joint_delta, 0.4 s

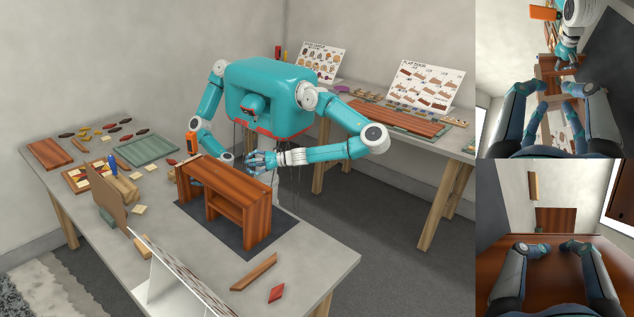R joints 36 9 -79 82 -56 -82 145, 492 -15 103, 100 -1 1, -2 -70 72, 22, tips 0 -17 121, 18 0 122, 0 18 121, -18 0 121. L joints 15 83 -56 139 -70 -9 171, 327 185 200, 53 -81 -26, -71 -25 -66, 35, tips 0 24 123, 25 0 123, 0 -24 123, -25 0 124. Torso joints 532. Base. Camera 1190 1026 967, -59 -62 -52, -72 70 -2

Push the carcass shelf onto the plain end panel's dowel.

R499500500501502500499485t500525483i459501461m500460461r539501462 L182319790474428596522499t500500500i501500500m500500500r499500500 B500500500
